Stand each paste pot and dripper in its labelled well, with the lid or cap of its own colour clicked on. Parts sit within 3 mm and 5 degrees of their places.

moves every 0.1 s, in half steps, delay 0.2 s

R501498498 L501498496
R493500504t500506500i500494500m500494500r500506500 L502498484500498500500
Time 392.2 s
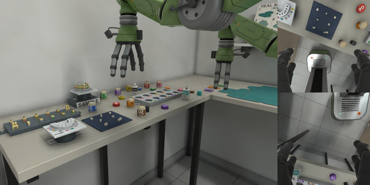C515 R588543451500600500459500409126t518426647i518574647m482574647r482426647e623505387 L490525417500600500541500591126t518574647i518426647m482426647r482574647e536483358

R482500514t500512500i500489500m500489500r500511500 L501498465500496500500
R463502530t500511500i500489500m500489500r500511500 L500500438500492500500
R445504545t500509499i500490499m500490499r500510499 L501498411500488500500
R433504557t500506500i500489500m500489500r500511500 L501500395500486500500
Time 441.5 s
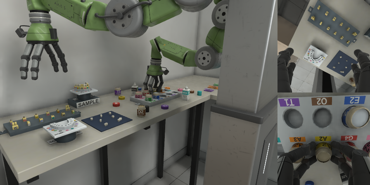C515 R519567512494600506430500429030t518477646i518523647m482523646r482477647e574516451 L424525405501600500523500597126t518574647i518426647m482426647r482574647e493486381

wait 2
R500480500
R496456499t500497500i500502500m500502500r500498500
R481434501
R459426506
R429442510497500497500
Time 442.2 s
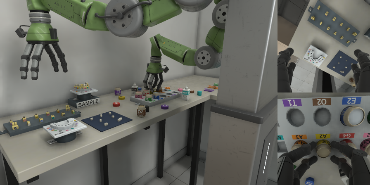C515 R519563512493600506429500429030t518477646i518523647m482523646r482477647e573516451 L424525405501600500523500597126t518574647i518426647m482426647r482574647e493486381

R406468512495500495500i500501500
R395486516495500495500
R395494516495500497500
R395496514496500499500
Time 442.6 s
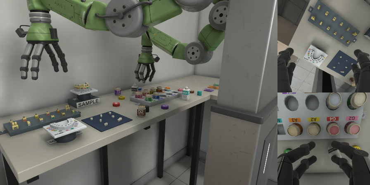C515 R505551514496600505429500429034t518475646i518525647m482525646r482475647e561511461 L424525405500600500523500597126t518574647i518426647m482426647r482574647e493486381

R397500512498500499500
R403510514498500499500
R414522512496500499500
R444534508
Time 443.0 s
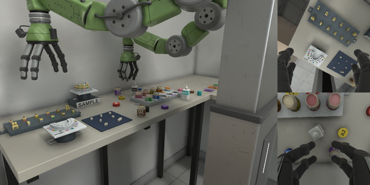C515 R481551518499600502429500429035t518475646i518525647m482525646r482475647e543504472 L424525405501600500523500597126t518574647i518426647m482426647r482574647e493486381

R477538502
R496526499
hold
hold
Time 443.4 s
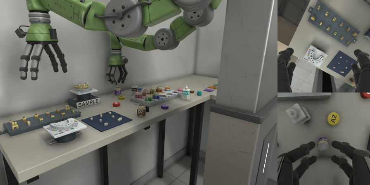C515 R468557520501600499430500429035t518475646i518525647m482525646r482475647e532498477 L423526405501600500523500597126t518574647i518426647m482426647r482574647e493486381

hold
R505516503
R505534505t500502500i500497500m500498500r500503500
R503542503t500508500i500491500m500492500r500508500
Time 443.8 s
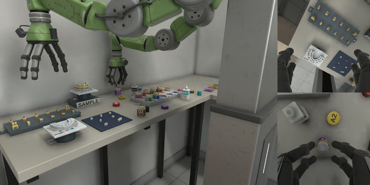C515 R468558519500600500430500429035t518475646i518525647m482525646r482475647e532498477 L424525405501600500523500597126t518574647i518426647m482426647r482574647e493486381

R504538501t500511500i500487500m500489500r500512500
R504526499t500511500m500489500r500511500
R502512499t500503499i500493498m500494499r500506498
Rt500506496i500488494m500489495r500512494
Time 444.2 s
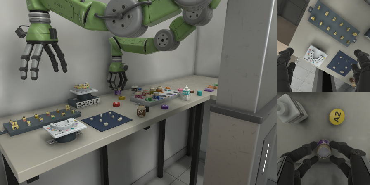C515 R468567520500600500430500429021t518482646i518518647m482519646r482482647e532499477 L424525405501600500523500597126t518574647i518426647m482426647r482574647e493486381

Rt500511495i500481491m500482492r500519491
Rt500512495m500483492
Rt500511496i500483493
R504498499
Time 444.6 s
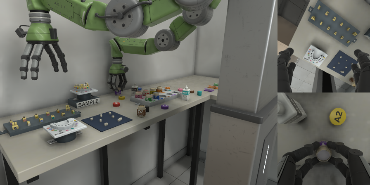C515 R468568520500600500429500429013t519485645i518514646m482514646r482485646e532499477 L424525405501600500523500597126t518574647i518426647m482426647r482574647e493486381

R504482499i500483492
R504460499
R507430498t499505498i500489495m500490496r500512495
R518410496t499506498i500488495m500489496r500513495
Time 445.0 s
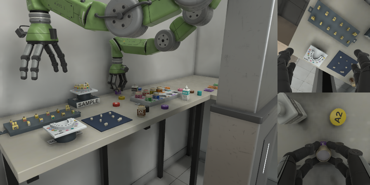C515 R469567520500600500429500429011t519486645i518513646m482514645r482485646e533499477 L424525405501600500523500597126t518574647i518426647m482426647r482574647e493486381

R543414493t499508497i500486494m500487495r500515494
R571432490501500498500t499509496i500484493m500485494r500517493
R592460487t499510496i500483493m500484493r500518492
R603484486
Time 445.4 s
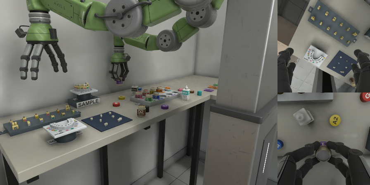C515 R473550520499600500430500429012t519486645i518513645m482514645r482485646e536500475 L424525405501600500523500597126t518574647i518426647m482426647r482574647e493486381

R609496487
R607500487
R607502485
R609502485
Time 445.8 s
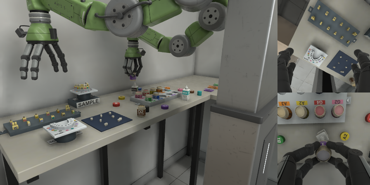C515 R494545517499600501430500429011t519486645i518513645m482514645r482485646e551505469 L424525405501600500523500597126t518574647i518426647m482426647r482574647e493486381

R609500485
R607502485
R607506485
R603516486
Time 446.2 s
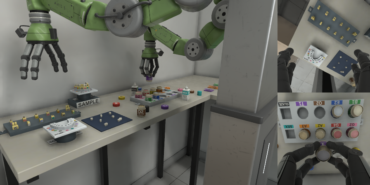C515 R517545514499600501430500429011t519486645i518513645m482514645r482485646e566508459 L424525405501600500523500597126t518574647i518426647m482426647r482574647e493486381

R586542488
R565564490
R537564493
R515548498
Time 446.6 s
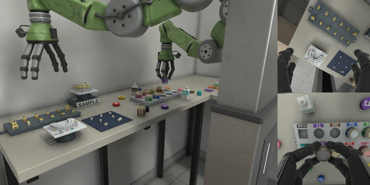C515 R537550511499600500430500429011t519486645i518513645m482514645r482485646e576511448 L424525405501600500523500597126t518574647i518426647m482426647r482574647e493486381

R504526499
R502508499
hold
hold
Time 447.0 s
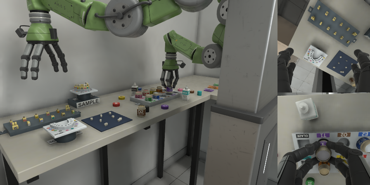C515 R542560510500600500430500429011t519486645i518513645m482514645r482485646e579514444 L424525405501600500523500597126t518574647i518426647m482426647r482574647e493486381

hold
R501508498
R501518498
R502528499
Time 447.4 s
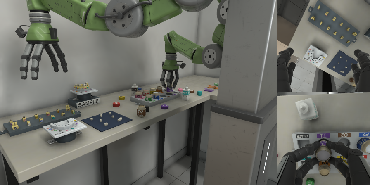C515 R542560510500600500430500429011t519486645i518513645m482514645r482485646e579514444 L424525405501600500523500597126t518574647i518426647m482426647r482574647e493486381

R502530499
R503522497
R502510499i500484493
Rt500505498i500490496m500490496r500512496
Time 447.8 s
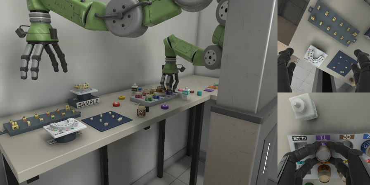C515 R542566510500600500429500429011t519486645i518513645m482514645r482485646e579515443 L424525405501600500523500597126t518574647i518426647m482426647r482574647e493486381

Rt500498500i500501499m500500499r500501499
Rt500492501i500508501m500508501r500493501
Rt499492501i500509501m500508501r500492501
Rt499492501i500509501m500508501r500492501
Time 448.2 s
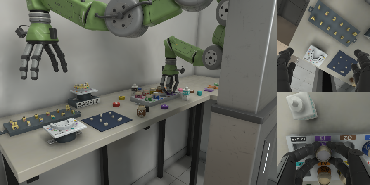C515 R542567510500600501430500429013t519485645i518514645m482515645r482485646e579515443 L424525405501600500523500597126t518574647i518426647m482426647r482574647e493486381

Rt500497501i500505501m500504501r500496501
Ri500501500m500501500r500499500
Rt500501500
Ri500499500m500499500
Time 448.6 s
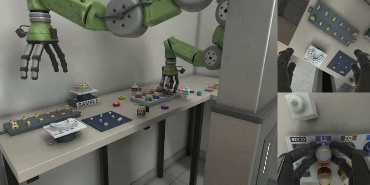C515 R542567510500600500429500429031t518476646i518523646m482523646r482477647e579515443 L424525405501600500523500597126t518574647i518426647m482426647r482574647e493486381

hold
hold
hold
R501480498t500498500i500502500m500503500r500498500
R504458501
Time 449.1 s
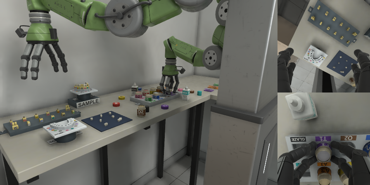C515 R542567510500600500430500429030t518477647i518523647m482522646r482477647e579515443 L424525405501600500523500597126t518574647i518426647m482426647r482574647e493486381

R517448521i500502500
R531454546m500501500
R544480569
R552508584
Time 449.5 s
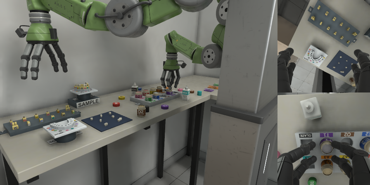C515 R545559513500600501430500429033t518475647i518524647m482525646r482475647e578514445 L424525405501600500523500597126t518574647i518426647m482426647r482574647e493486381

R557520591
R557522591
R555522589
R553520582
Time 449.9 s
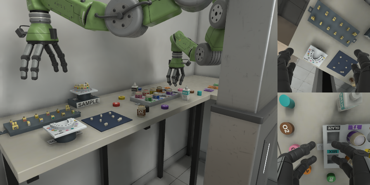C515 R555560531500600500430499429034t518475647i518525647m482525646r482475647e575513457 L424525405501600500523500597126t518574647i518426647m482426647r482574647e493486381

R543514565
R529510545
R515506523
R505500505
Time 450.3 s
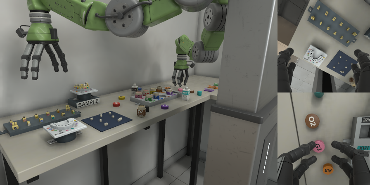C515 R566564548500600499430499429034t518475647i518525647m482525646r482475647e575511471 L424525405501600500523500597126t518574647i518426647m482426647r482574647e493486381

hold
hold
hold
hold
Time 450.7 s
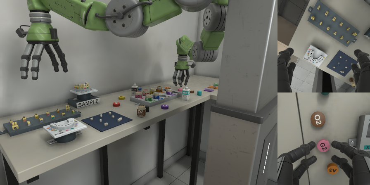C515 R567565550500600500430500429034t518475647i518525647m482525646r482475647e575511473 L424525405501600500523500597126t518574647i518426647m482426647r482574647e493486381

hold
R499500498
hold
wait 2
R502512499
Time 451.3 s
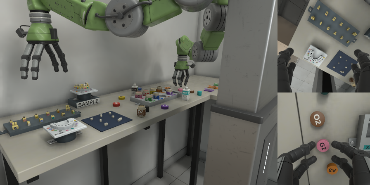C515 R566565549500600500430500429034t518475647i518525647m482525646r482475647e575511473 L424525405501600500523500597126t518574647i518426647m482426647r482574647e493486381

R502526499
R502532501
R502532501t500503500i500497500m500498500r500503500
R502522499t500508500i500492500m500492500r500508500
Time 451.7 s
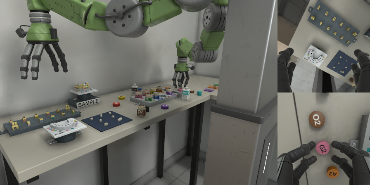C515 R567569549500600500430500429034t518475647i518525647m482525646r482475647e575511473 L424525405501600500523500597126t518574647i518426647m482426647r482574647e493486381

R501512496t500511500i500489500m500488500r500511500
Rt500502499i500496499m500496499r500504499
Rt500506498i500491497m500491497r500509497
Rt500508497i500488495m500488495r500513495
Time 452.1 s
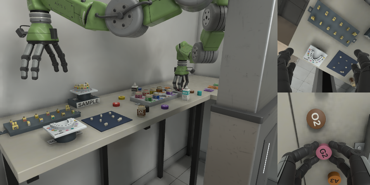C515 R567573550500600500429500429017t518484647i518517647m482518647r482483647e575512473 L424525405501600500523500597126t518574647i518426647m482426647r482574647e493486381

Rt500507498i500490497m500490497r500511497
Rr500509497
Ri500491497r500509497
R501494498t499505498r500509496
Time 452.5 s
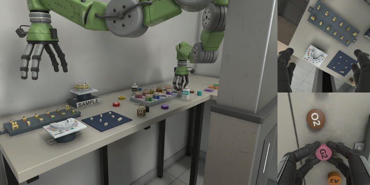C515 R567573550500600500429500429012t519486645i518514645m482514645r482486646e575512473 L424525405501600500523500597126t518574647i518426647m482426647r482574647e493486381

R499480498m500492497
R495462495i500491496r500510496
R484440483
R467430469t499506498i500490496m500491497
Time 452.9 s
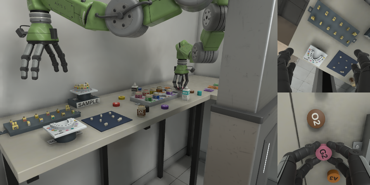C515 R566571549500600500430500429012t519486645i518514646m482514645r482486645e575512473 L424525405501600500523500597126t518574647i518426647m482426647r482574647e493486381

R447446451
R430470438
R421488432
R421496430498500501500
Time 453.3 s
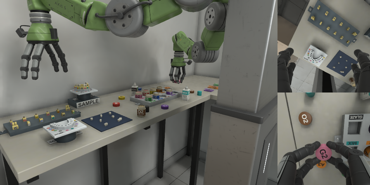C515 R557559542500600501429501429012t519486645i518513645m482514645r482486645e573511468 L424525405501600500523500597126t518574647i518426647m482426647r482574647e493486381

R421498430
R423500432
R423500432
R423500430
